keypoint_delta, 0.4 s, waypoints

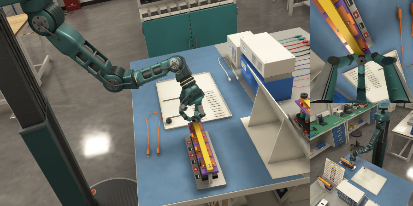R 33 759 948, 0 100 1, -58 -1 81, 22, tips 0 -19 152, 17 10 152, -17 10 152. Base. Camera 880, -10 57 82, 98 18 0

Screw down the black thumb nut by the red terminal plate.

R500500501471500505530501491t500510495i484491492m516491492 B500500500
